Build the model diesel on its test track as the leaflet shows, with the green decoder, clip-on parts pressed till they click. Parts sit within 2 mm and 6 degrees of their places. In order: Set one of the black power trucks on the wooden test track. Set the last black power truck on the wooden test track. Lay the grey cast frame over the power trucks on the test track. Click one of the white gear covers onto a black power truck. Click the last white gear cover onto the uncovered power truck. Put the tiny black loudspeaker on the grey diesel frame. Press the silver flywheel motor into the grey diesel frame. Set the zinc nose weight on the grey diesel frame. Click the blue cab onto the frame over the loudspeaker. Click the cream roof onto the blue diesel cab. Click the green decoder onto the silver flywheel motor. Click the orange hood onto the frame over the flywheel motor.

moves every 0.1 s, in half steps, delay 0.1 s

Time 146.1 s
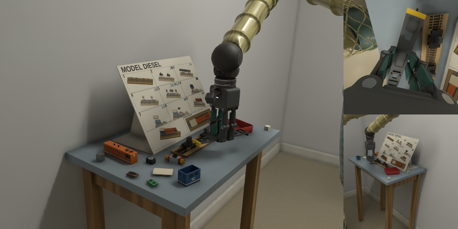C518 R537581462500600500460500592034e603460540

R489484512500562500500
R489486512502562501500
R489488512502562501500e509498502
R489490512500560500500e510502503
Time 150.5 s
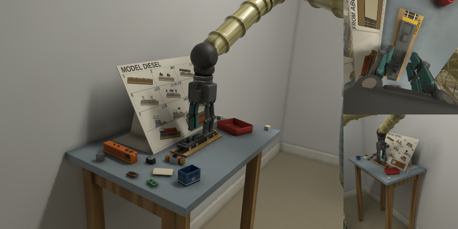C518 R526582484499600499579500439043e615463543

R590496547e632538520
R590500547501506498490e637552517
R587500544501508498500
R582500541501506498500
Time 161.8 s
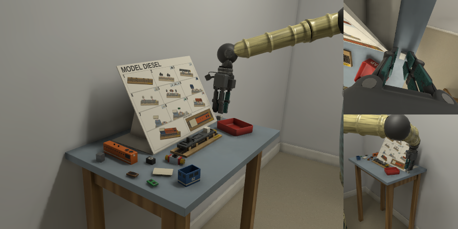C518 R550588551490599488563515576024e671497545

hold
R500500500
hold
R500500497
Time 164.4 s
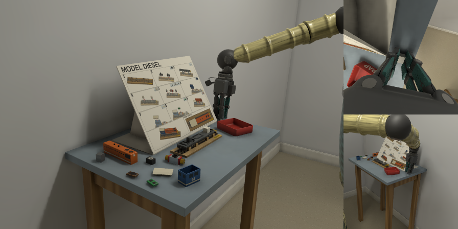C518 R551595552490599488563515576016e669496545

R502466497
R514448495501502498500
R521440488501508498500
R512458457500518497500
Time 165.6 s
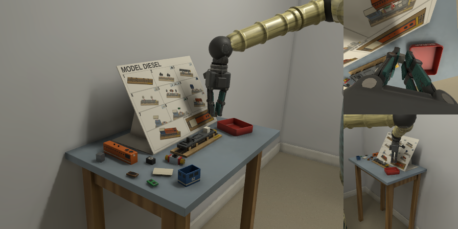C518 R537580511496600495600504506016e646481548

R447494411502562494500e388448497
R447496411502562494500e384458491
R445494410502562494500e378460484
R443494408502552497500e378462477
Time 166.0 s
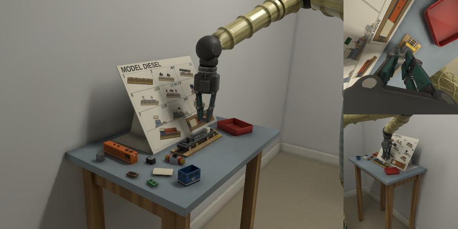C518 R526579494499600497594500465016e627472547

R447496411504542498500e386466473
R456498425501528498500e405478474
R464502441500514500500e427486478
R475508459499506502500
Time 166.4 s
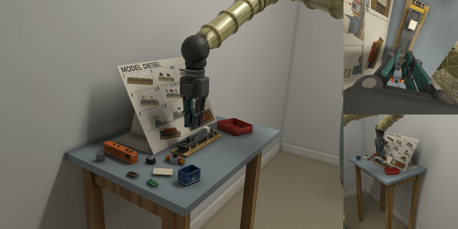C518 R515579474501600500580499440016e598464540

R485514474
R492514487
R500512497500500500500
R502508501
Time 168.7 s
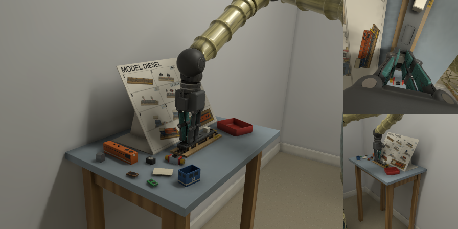C518 R513588470500600500580500440016e590467538

R500504500
R500502500
hold
hold
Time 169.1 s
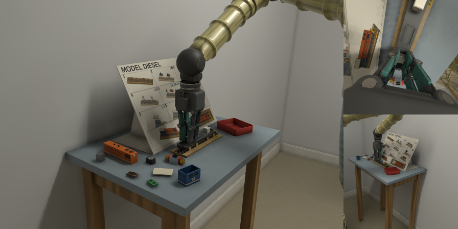C518 R513588470500600499580499440016e590467538

R498502499500500500510
R498498499500500500508
R496484495e502500501
R490470490
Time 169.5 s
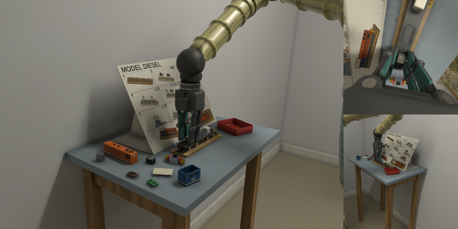C518 R512588470500600499580499440024e590467538

R475466477
R455468459500500500506
R437478444e426484462
R426488435e412492454
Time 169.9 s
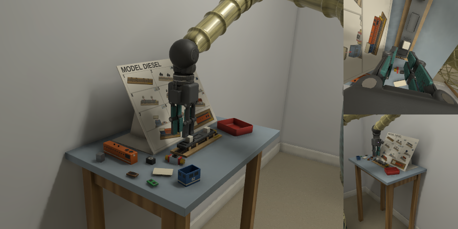C518 R503580462500600499580499440030e580463533

R424498431502500501500e407496448
R424504431e409504448
R432512437e419512452
R442522447500498500500e431516459
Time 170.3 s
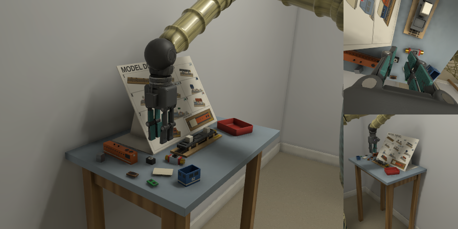C518 R487581447501600500580500440030e560463521

R461530466e450520470
R479532482
R492526494
R500520500
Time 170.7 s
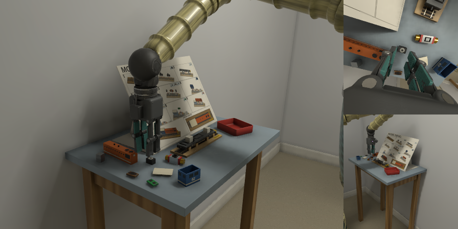C518 R481587442501600500580499440030e552467516

R500510500
hold
R501500498
hold
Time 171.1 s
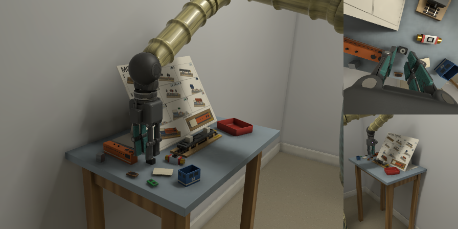C518 R481589442500600500580500440030e551468516

hold
hold
R500514497500502500500
R500528497
R500530497e491520498
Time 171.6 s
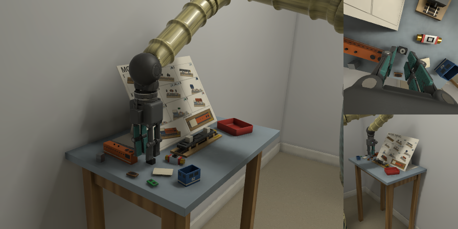C518 R481590442500600500580500440030e551468516

R498522499e496518502
R500510500
hold
R501500498500500500485
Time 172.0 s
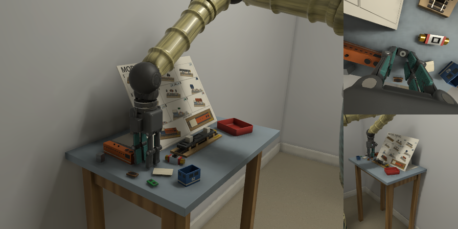C518 R481595441500600500580500440030e549472515

hold
R500500500
hold
hold
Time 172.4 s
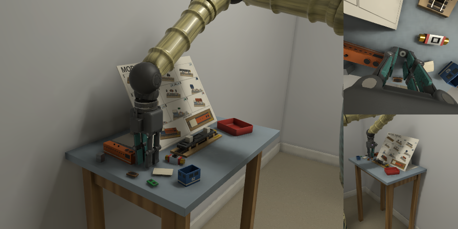C518 R481595441501600500580500440023e549472515

hold
R502486501502500501490
R506474505
R518464513500500500500
R532460524e544476528
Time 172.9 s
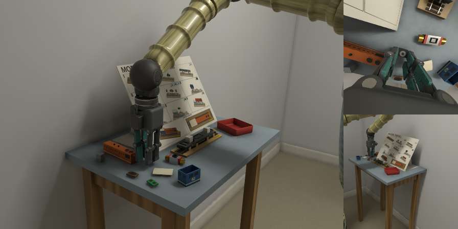C518 R482591442500600501580500440023e553468517

R550462540e563480542
R566472552e577484550
R568480556e580486547
R566488552e575490540
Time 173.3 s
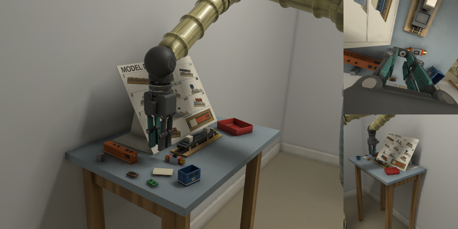C518 R494584452499600500580501440023e569464527

R555496543e562494531
R542502534e547502525
R528508523
R516512512501500498500
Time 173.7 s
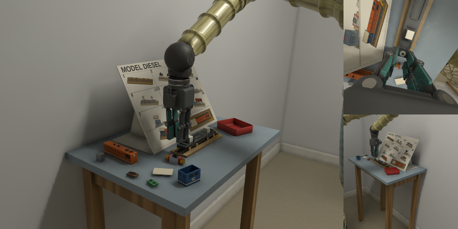C518 R504583460500600500580500440023e579463532

R506514505
R502510501
R500506500
hold
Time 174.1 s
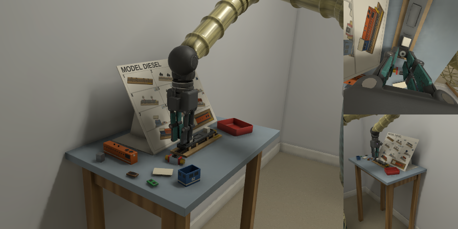C518 R507586462500600501580500440023e580465533

hold
hold
R500504497
R500508497
R500512500
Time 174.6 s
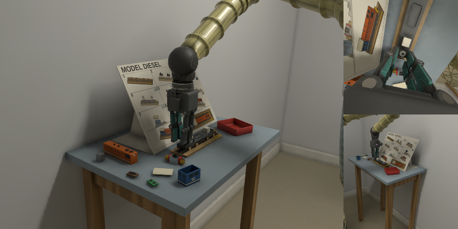C518 R507586462500600501580500440023e579465533

R500512500
hold
R501504498500500500500
hold
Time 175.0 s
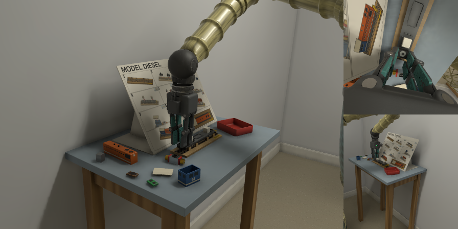C518 R506588462501600501580500440023e578465533

hold
R500502500500500500510
R500498497500500500509
R500486497500504500500
R499472494500510500500e510492503
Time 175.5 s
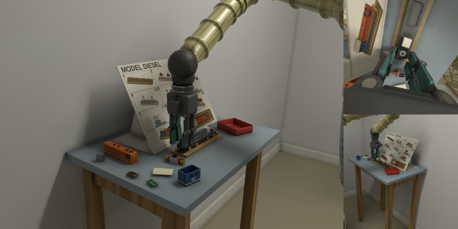C518 R506587462501600501579500439032e579464533

R495468486500526500500
R494472481500544500500
R493480480500554500500e490482487
R493488480502556501503e487490490
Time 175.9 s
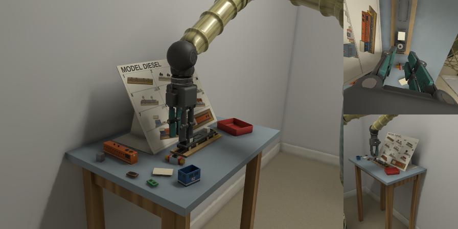C518 R506581459501600501562500422032e579462532

R493492480502558501500e484494491
R493496480500558500500
R493498480500556500500
R493498480500556503500e482492487
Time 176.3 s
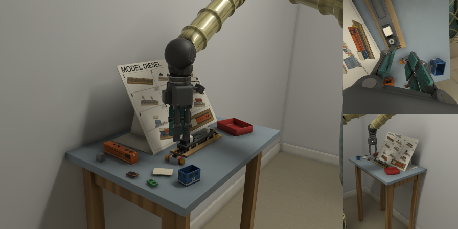C518 R504580455501600501522500403035e575460529

R494500478500558503500e483498490
R494504478500558500500e480498487
R491508478500558500500e476498485
R492512477499554502500e476500485
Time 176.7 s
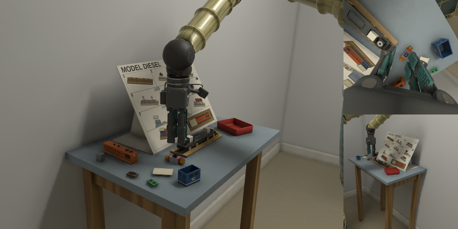C518 R502581449500600501473501404035e569458525

R494520481499540502500e475506487
R496528485500524500500e476512489
R499526492500512500500
R500520497
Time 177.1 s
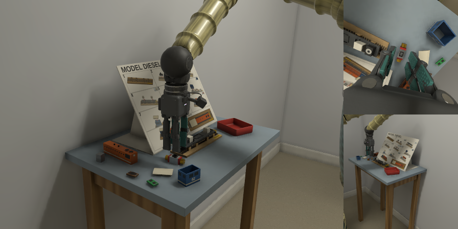C518 R501586446500600500453500412035e565460523

hold
hold
R500500500
hold
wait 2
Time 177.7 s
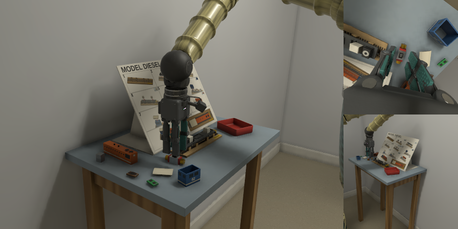C518 R501588446500600500453500412035e564461523

R501510498
R500522497
R498528499
R498526499e492520504
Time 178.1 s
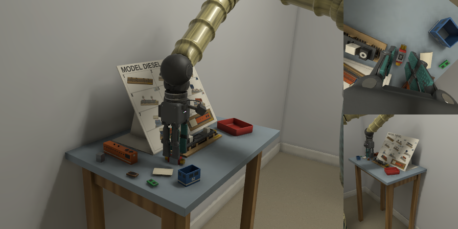C518 R501591446500600500453500412035e562462522

R501520498
R500514500
R500508500
hold
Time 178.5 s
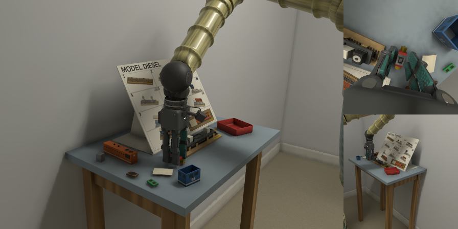C518 R501595446500600500453500412035e561465522

hold
R500498500500500500474
hold
hold
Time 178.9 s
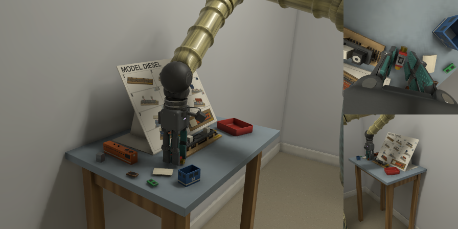C518 R501595446500600500453500412023e561465522

hold
hold
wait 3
R501486498
R502468501500498500500
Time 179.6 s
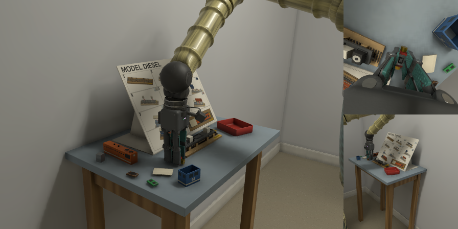C518 R501594446500600500453500412017e561465522

R506446509500490500500e533472512
R511432518500480500500e549466519
R519438529500464500500e558470523
R523450539500448500500e566482529
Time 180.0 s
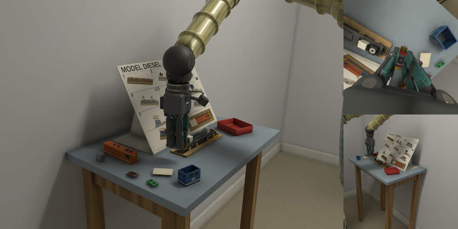C518 R504581450499600500468500405017e571458526

R525466546500440497500e565496533
R527480547500438497500e561504532
R525492546500436500500e557504527
R525498546500436500500e554510525
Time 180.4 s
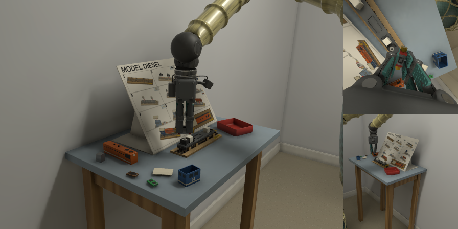C518 R509576459500600500509500400017e582458532

R528500546501436498500e554512525
R528500546500436500500e555512523
R527504547500436500500e555516523
R529510549500440500500e553520522
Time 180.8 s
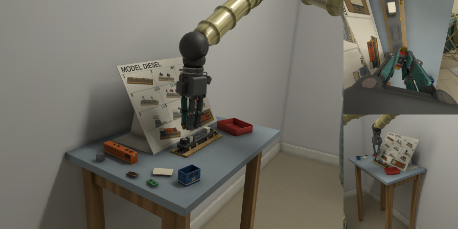C518 R515576470500600499555500416017e595460537

R527520547500452500500e550522520
R523528542500466500500e540524517
R517532528503480500500e519522511
R509530512
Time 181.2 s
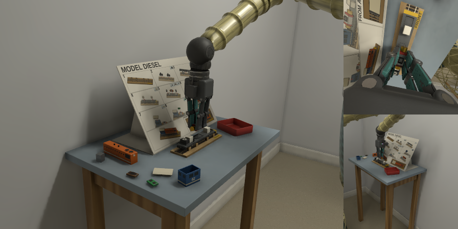C518 R520581480500600499579500438017e606465542

R502522501
R498514499
hold
hold
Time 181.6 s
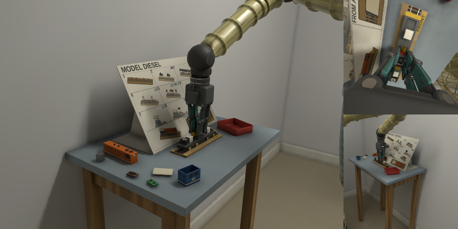C518 R521586481500600500580500439017e605468543

R501498498
hold
hold
R500504500
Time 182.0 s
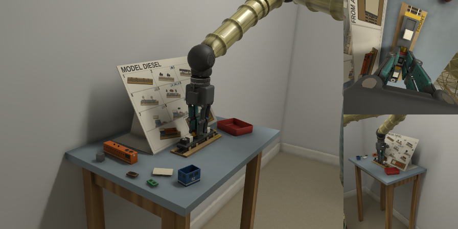C518 R521586481500600500580500439017e605468543

R500508500
R500508500
R500508500
hold
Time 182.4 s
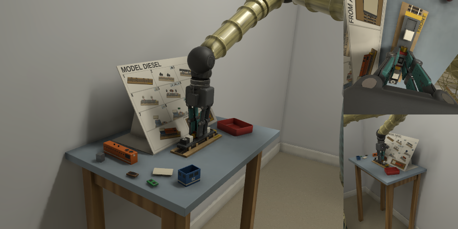C518 R521588481500600500580500439017e604468543

hold
R500510497
R501516498
R501520498
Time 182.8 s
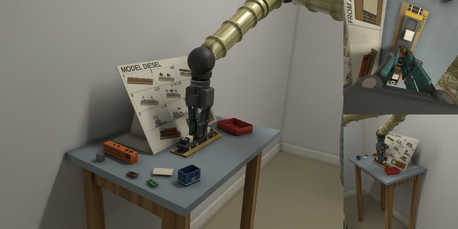C518 R521588481499600500580501439017e604468543

R501526498
hold
hold
R501514498
R501504498498500499500
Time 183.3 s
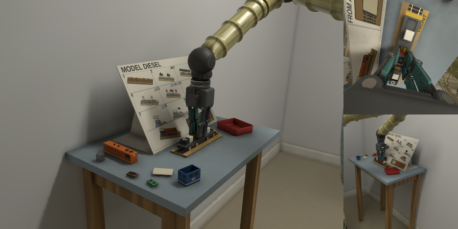C518 R521588481499600501580501439017e604468543

R501502498e503508502
hold
hold
R500502497498500499510
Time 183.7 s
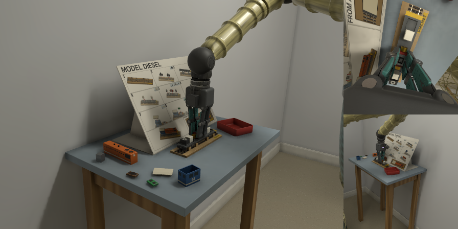C518 R521588481499600500580501439017e605469543

R500498497498500499509
R500484497
R495468494
R483458475500504500500
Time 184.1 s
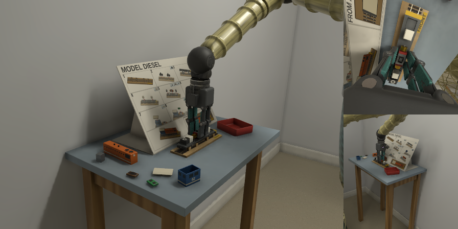C518 R521586481500600500580500439026e605467543

R472456457500510500500e463476483
R458466436501522498500e435474474
R448480422501536498500e409472462
R438492419500546500500e398480457
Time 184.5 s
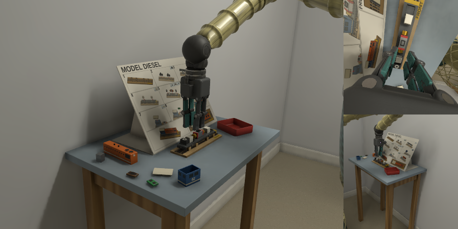C518 R514577470500600500571500430026e591461537

R430498423500554500503e397488454
R422500434500558500500e403490450
R412500447500558503500e411494449
R407500461500560503500e420498450
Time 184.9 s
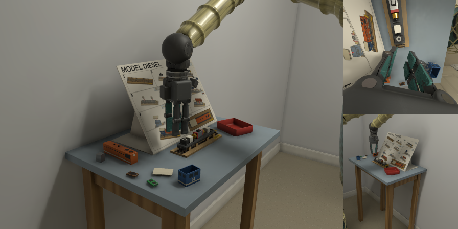C518 R500577455501600500542500409029e574459528

R401500472499560502500e426504452
R399502482499558502500e433508456
R397502488500556503500e436508452
R396500490502554501500e437510451
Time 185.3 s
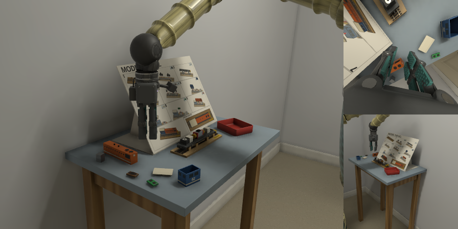C518 R479577448501600500498500400029e557459517

R398504489502546501500e439516452
R410516491500532503500e443522456
R425530494500520503500e452530464
R451536499500510503500e465532477
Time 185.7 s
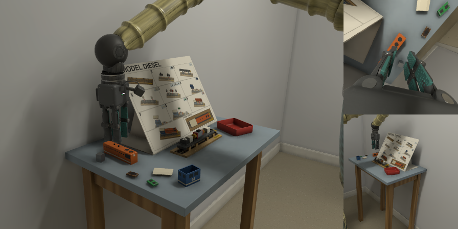C518 R457579445501600500464500407029e543463506

R476536499e480526487
R492528501
R499520502
R502512501500500500500
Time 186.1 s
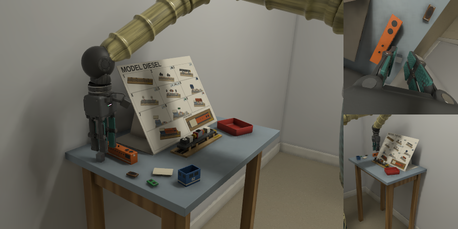C518 R450586445500600500460500408029e537469502

hold
hold
R500498500
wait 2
R500516500500502500500
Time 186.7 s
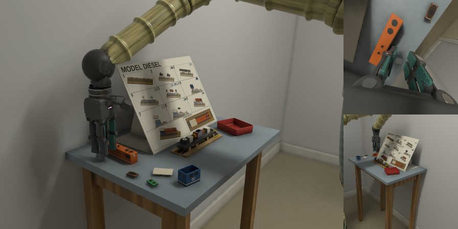C518 R450587445500600500460500408029e537469502

R500530500
R500532497e491522498
R500524497
R500514500
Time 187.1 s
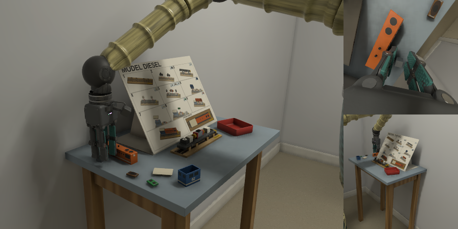C518 R450593445500600500459500409029e535473501

hold
hold
R500498500500502500481
hold
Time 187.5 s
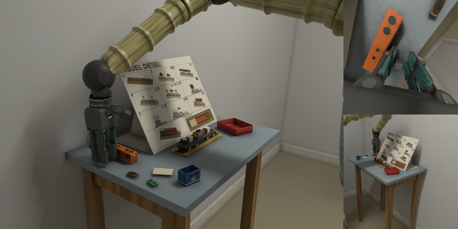C518 R449594445500600500459500409029e535473501

hold
hold
hold
hold
R503486500
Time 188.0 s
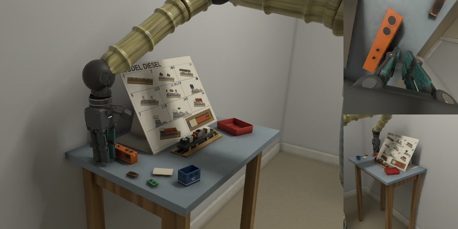C518 R449594445500600500458500409017e535473501

R504468501
R512446501500498500500e518466509
R526434499500496500500e531458518
R552432504500490500500e547452530
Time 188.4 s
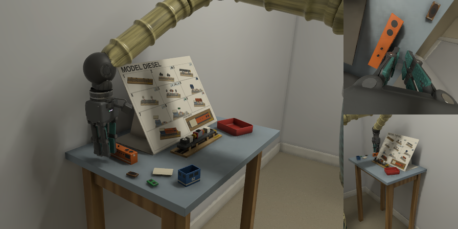C518 R451586445500600500459500409017e539466504

R578444508501484498500e559454541
R596466511500474497500e564466548
R605488513498466499500e566478549
R608500513498460499500e569488551
